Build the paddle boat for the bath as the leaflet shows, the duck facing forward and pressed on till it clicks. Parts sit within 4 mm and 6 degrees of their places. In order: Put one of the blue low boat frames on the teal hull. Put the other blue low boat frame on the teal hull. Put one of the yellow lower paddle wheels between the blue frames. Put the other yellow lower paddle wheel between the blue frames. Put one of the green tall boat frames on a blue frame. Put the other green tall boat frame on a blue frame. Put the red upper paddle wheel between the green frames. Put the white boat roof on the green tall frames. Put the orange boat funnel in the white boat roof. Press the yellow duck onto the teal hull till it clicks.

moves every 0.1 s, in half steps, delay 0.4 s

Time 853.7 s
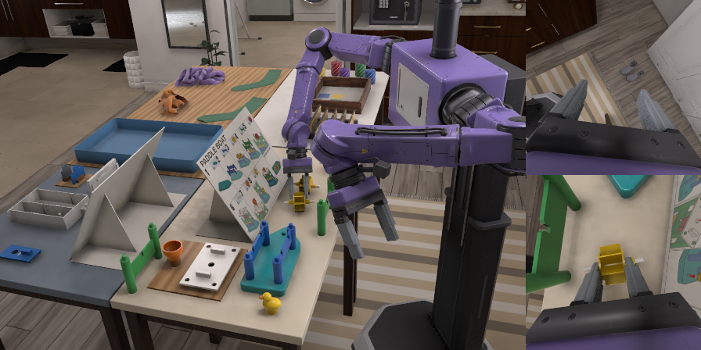C530 R511730609499587450400500502037e539630695 L542659450531582452417499445080e607612457

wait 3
R500484500
R498460499
R498424492497502501500
R495394481496504500500
R489378459496508500500
R481376436494510499500
R472392408494510499500
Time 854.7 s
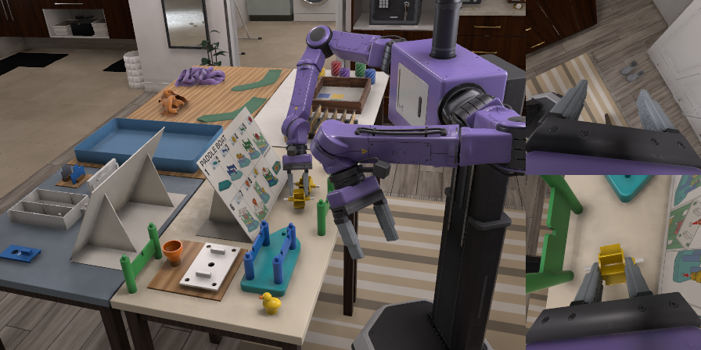C530 R511726609499587450400500502037e540629696 L542659450531582452417499445080e607612457

R466414386493510500500
R460440369493512500500
R456462360490514501500
R456480355489514503500
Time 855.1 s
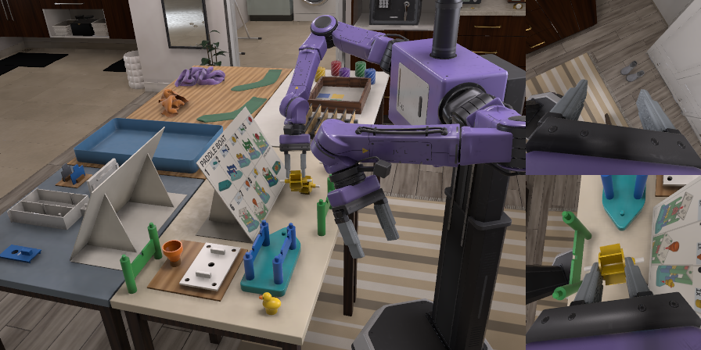C530 R509703601496585447400500508037e543621698 L542659450531582452417499445080e607612457

R457494353489514503500
R456504352491514504500e459506370
R455514354491512504500e468516366
R455528357491512504500e478528365
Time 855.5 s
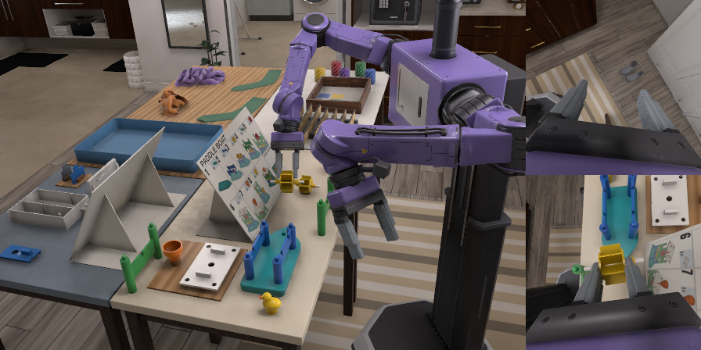C530 R501693577492583445401501515037e533615683 L542659450531582452417499445080e607612457

R458544365491512504500
R466562391494510503500
R474574421494508503500
R483568453
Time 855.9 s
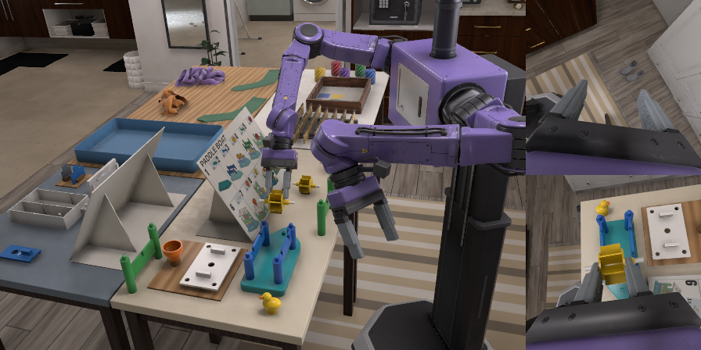C530 R493693551487580441403500522037e525616659 L542659450531582452417499445080e607612457

R491556479
R496534495499502502500
R497518501
hold
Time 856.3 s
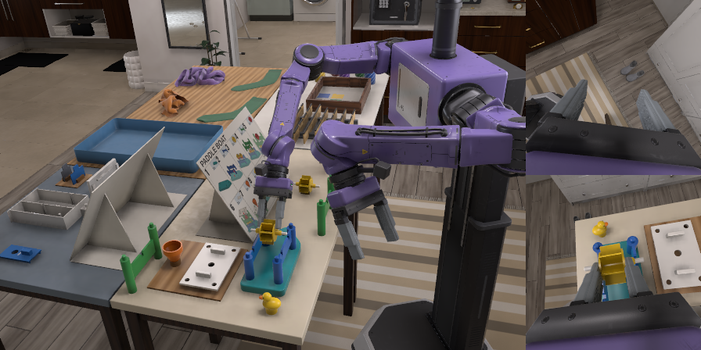C530 R488704531483578439404501528037e523627638 L542659449531582452417499445080e607612457

hold
hold
hold
hold
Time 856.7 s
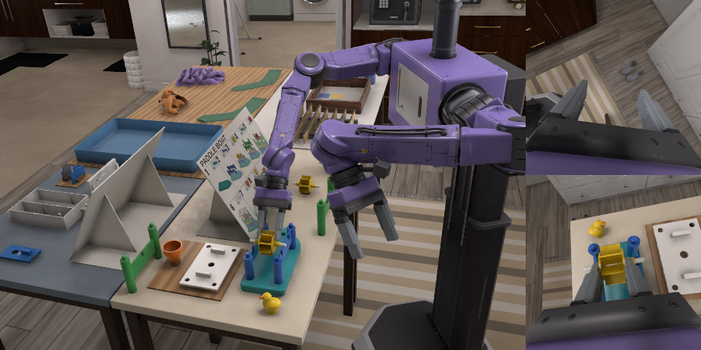C530 R487709530482577439404500529037e524632634 L542659450531582452417499445080e607612457

R499502502
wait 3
R500504500
R498508499
R497512498
R497514498500498500500
R497516498
R498516499
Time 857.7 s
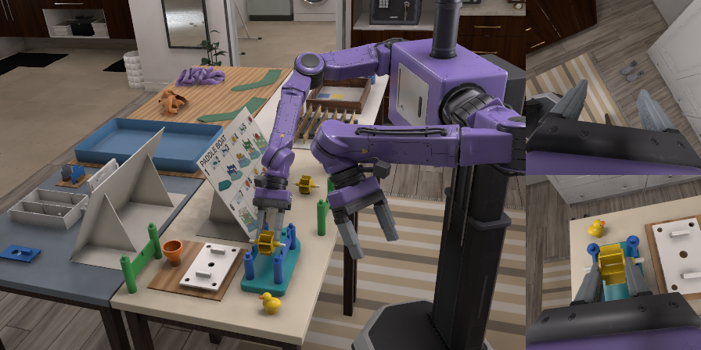C530 R487710530482577439404500529037e524632634 L542659450531582452417499445080e607612457

R498514499
R500514500
R500514500
R500514500
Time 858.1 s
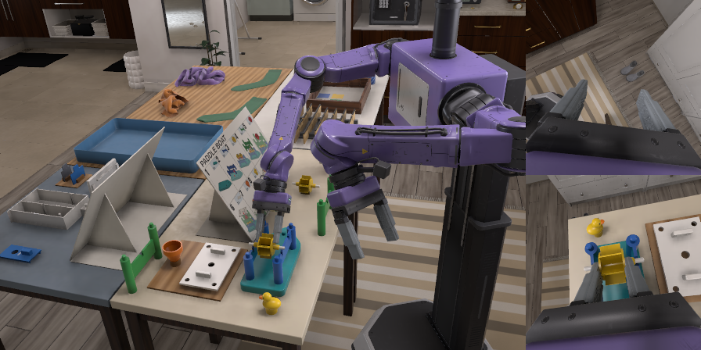C530 R486712529482577439404500528037e524635633 L542659450531582452417499445080e607612457

R500512500
R500512500
R500514500
R500514500
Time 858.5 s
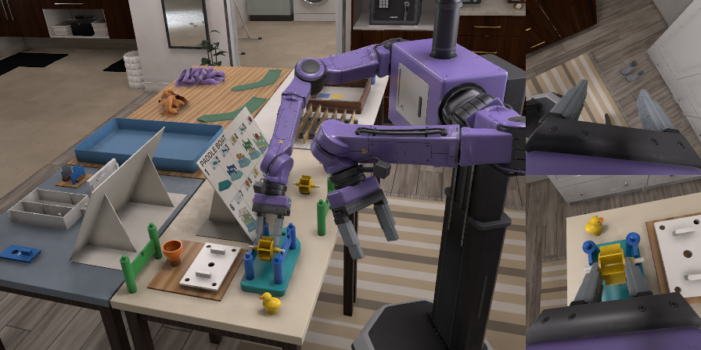C530 R486714529482577439404500528037e524637633 L542659450531582452417499445080e607612457

R500510500
hold
hold
hold
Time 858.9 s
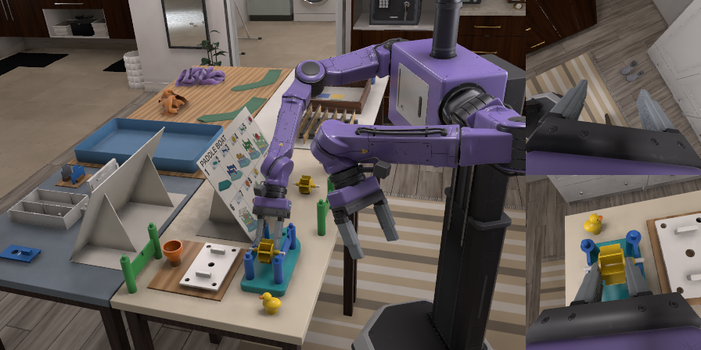C530 R486716529482577439404500528037e524638632 L542659450531582452417499445080e607612457

R502502501
R502502501500500500510
R501502503500500500508
hold
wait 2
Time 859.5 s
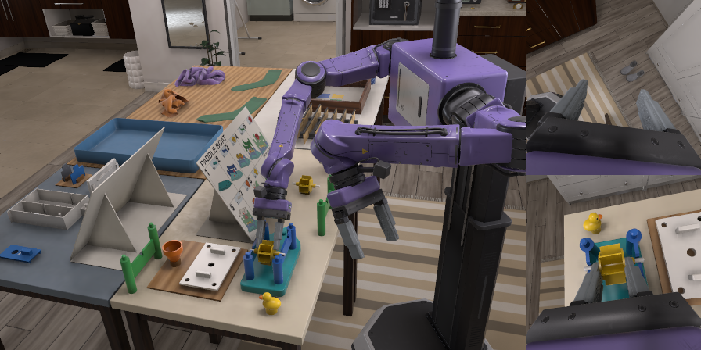C530 R486717529482577439404500528037e525639632 L542659450531582452417499445080e607612457

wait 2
R501484505
R505466515500500500535
R510444538
R519438567503500499500e492416567
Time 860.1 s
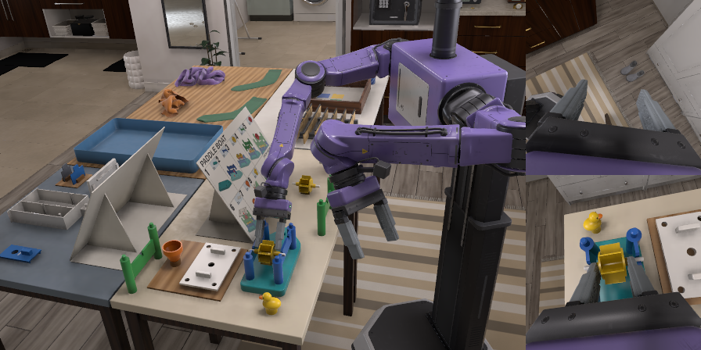C530 R486717529482577439404500528045e525638632 L542659450531582452417499445080e607612457

R530452600
R541476625504502498500
R547498640506502497500
R547506642506502497500
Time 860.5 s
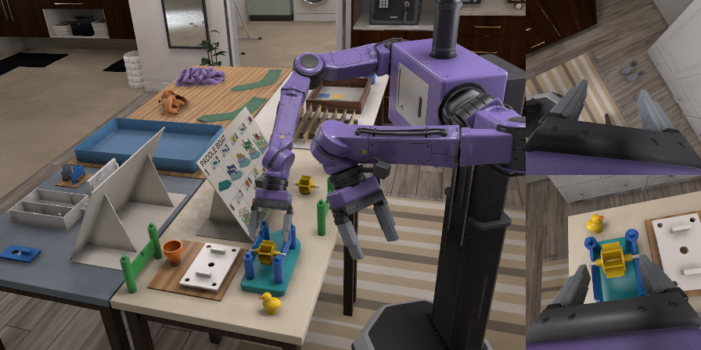C530 R487710534482577439404500528080e523633636 L542659450531582452417499445080e607612457

R547512642506502497500
R548514641506502497500
R550516642509502496500
R549516643509502496500
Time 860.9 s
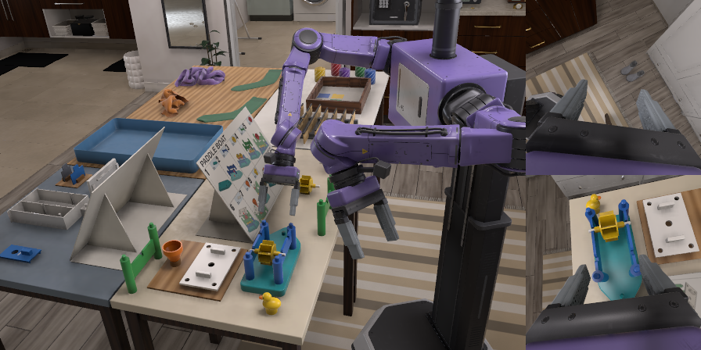C530 R494705556481579441404499529080e524619654 L542659450531582452417499445080e607612457

R549518643509502496500e564476606
R547518642509504496500e574478605
R547518642e586482603
R547520642506502497500e597490600
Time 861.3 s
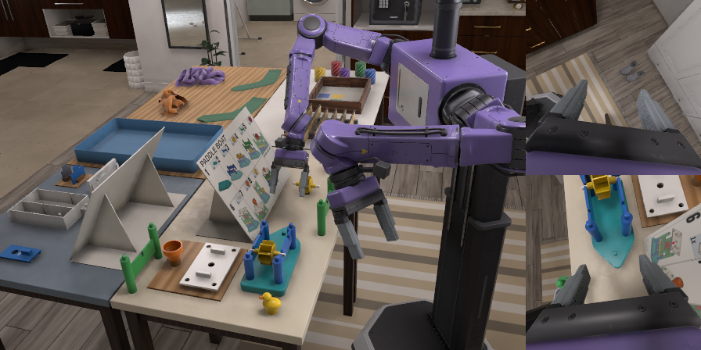C530 R502707582482581445405499531080e530614675 L542659450531582452417499445080e607612457

R548524641506502497500e608502597
R547528635509502496500
R542534619506502497500
R537538597
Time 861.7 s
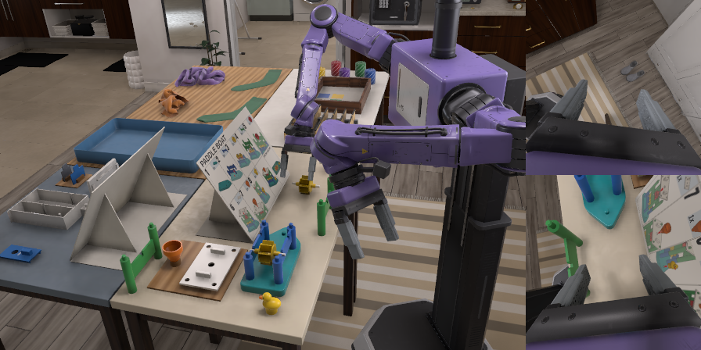C530 R511709608482584448406499533080e543611694 L542659450531582452417499445080e607612457

R525542565504500498500
R513540537
R506528517
R500516507
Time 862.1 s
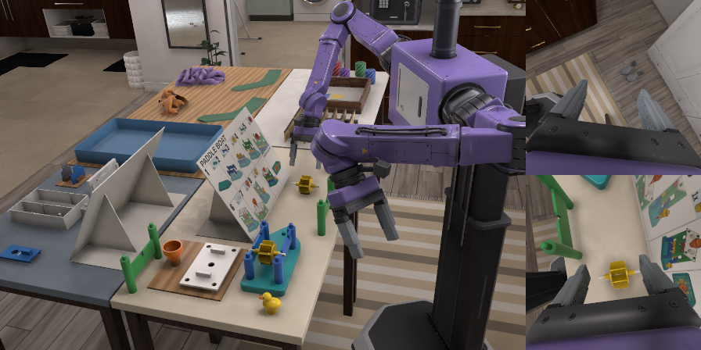C530 R519714632482586451406500534080e562613711 L542659450531582452417499445080e607612457

hold
R500504500
hold
hold
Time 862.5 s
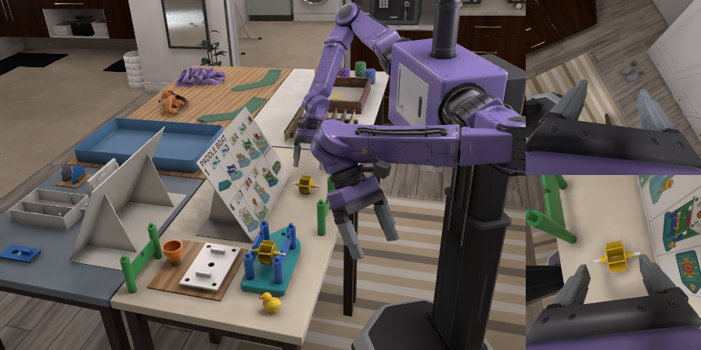C530 R522719639483586452406500534080e568616714 L542659450531582452417499445080e607612457

hold
R499502497
R500502496
hold
R499504497
hold
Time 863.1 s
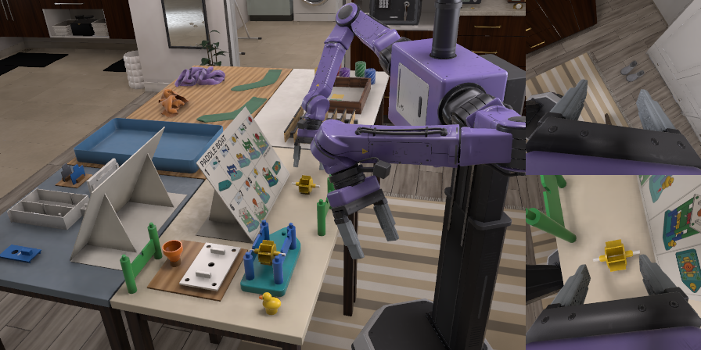C530 R521719639483586453406500534080e568616714 L542659450531582452417499445080e607612457

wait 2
R493518492500500500476
R489532487
R486548485e472538493
R486554485e463526488
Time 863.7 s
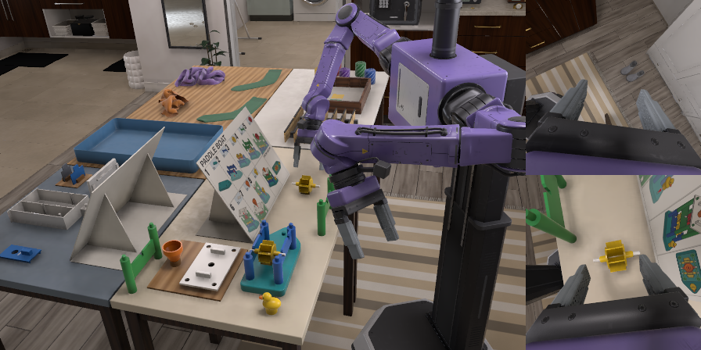C530 R521719639483587453406500534080e568616714 L542659450531582452417499445080e607612457

R490548485e462520483
R495536488e475514488
hold
hold
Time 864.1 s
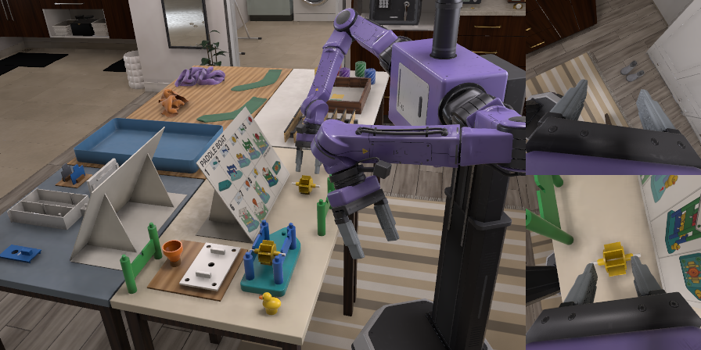C530 R520724637483587453406500534056e565621714 L542659450531582452417499445080e607612457

hold
R500504500500498500460
R499504497500498500460
R499504497500500500463
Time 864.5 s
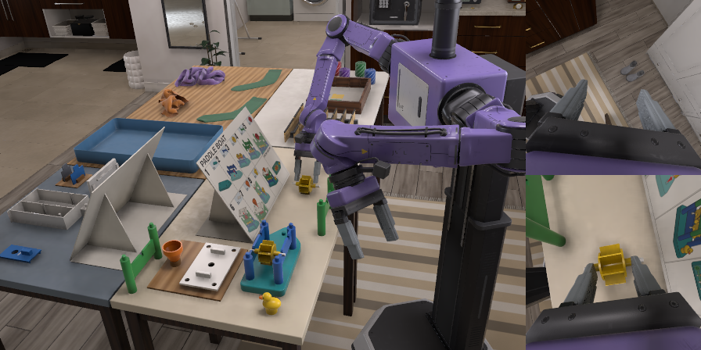C530 R519730635483587453406500534056e559624711 L542659450531582452417499445080e607612457

hold
hold
R500504500
hold
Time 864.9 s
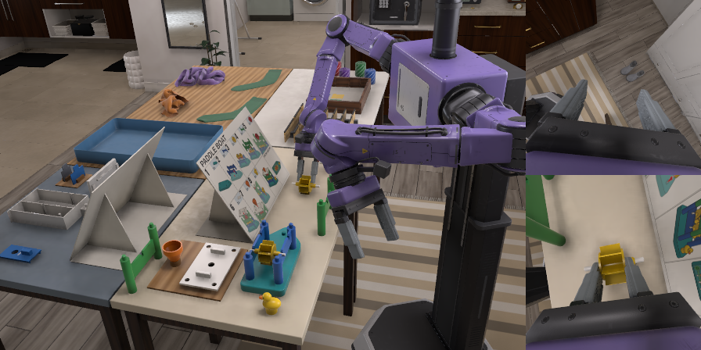C530 R519730635483587453406500533037e559624711 L542659450531582452417499445080e607612457

hold
hold
R498486499
R499462497
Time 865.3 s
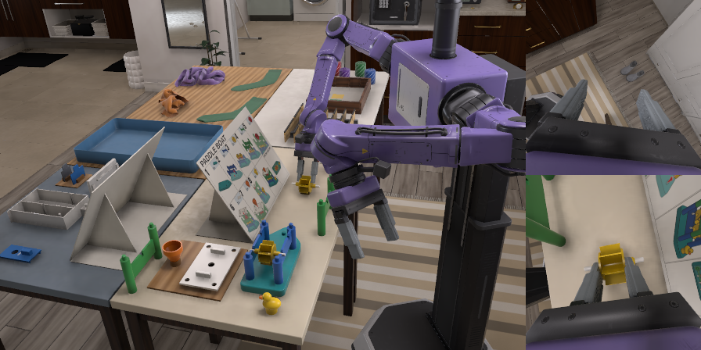C530 R519730635483586453406500534037e559624711 L542659450531582452417499445080e607612457

R496426491
R496398479500498500500
R489380459
R482380439
R473396415501498498500e459434463
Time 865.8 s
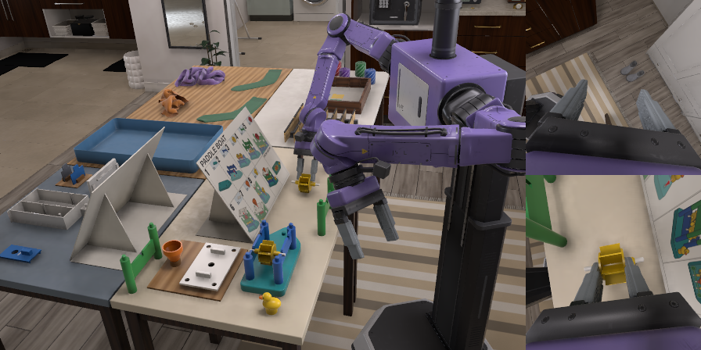C530 R519727636483587453406500534037e561623712 L542659450531582452417499445080e607612457

R467414393e428428436
R462440374500496500500e405428409
R459460363e400442392
R458478356497496501500e403458380
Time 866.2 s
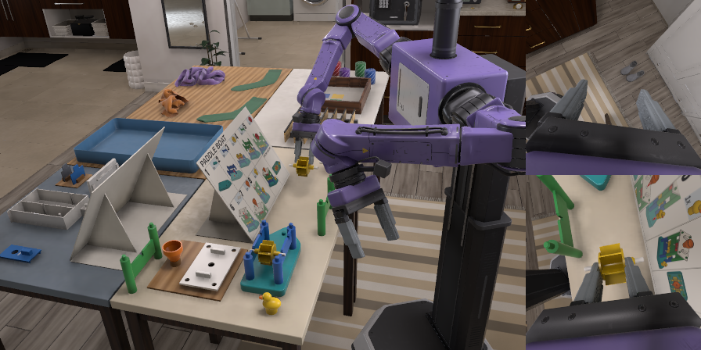C530 R517707630483587453406500533037e567616713 L542659450531582452417499445080e607612457

R457490353
R457498353
R456502355496498502500
R458506356
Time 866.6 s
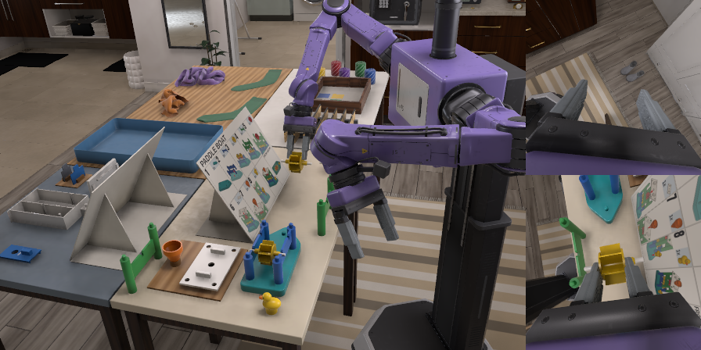C530 R510694609485587454405500532037e550603698 L542659450531582452417499445080e607612457

R457514358497498501500
R458528361497498501500
R458542368
R466558391e478556393
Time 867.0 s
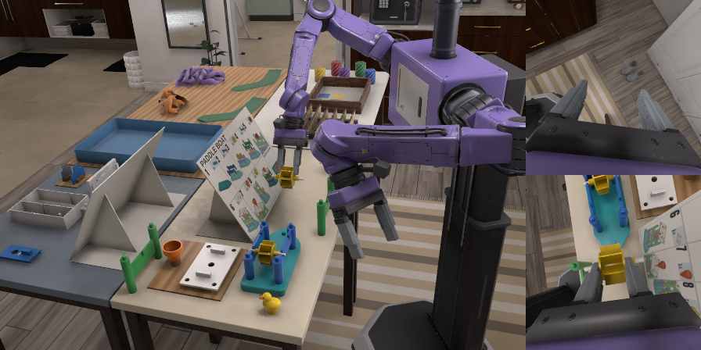C530 R502693583485587453405500530037e535601674 L542659450531582452417499445080e607612457

R472568420e487554414
R483564453
R490552478
R494532494499500502500
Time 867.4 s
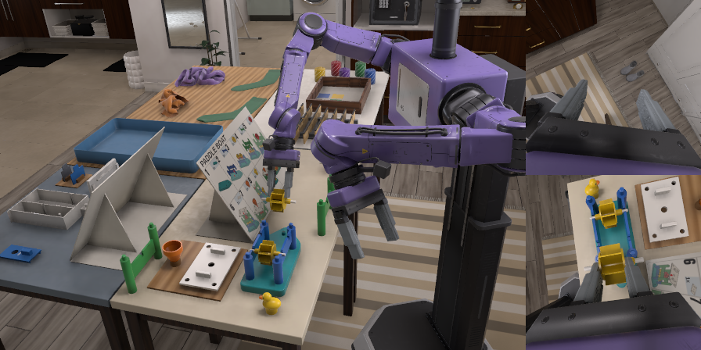C530 R495697557487587453404501529037e526609652 L542659450531582452417499445080e607612457

hold
hold
hold
hold
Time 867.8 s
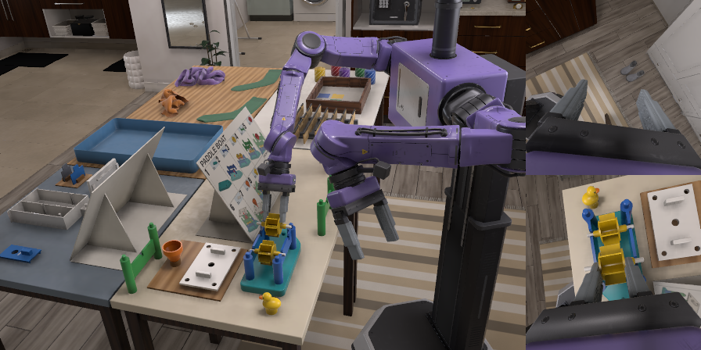C530 R491708546486587452404501529037e524619640 L542659450531582452417499445080e607612457

hold
R501502503
R501500503
R501500503
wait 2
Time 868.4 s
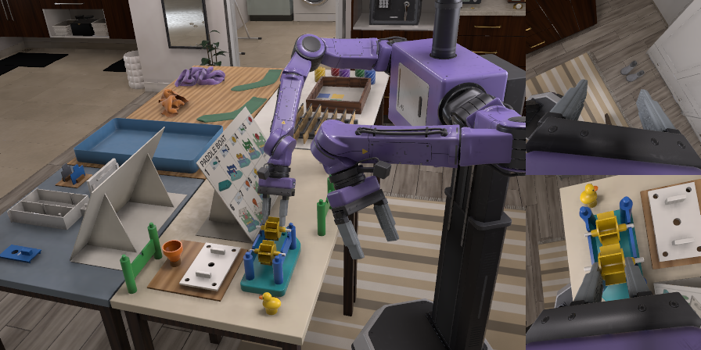C530 R491710546486587452404500529037e524620639 L542659450531582452417499445080e607612457

R500504500
R502508501
R502512501
R501514503
R501514503
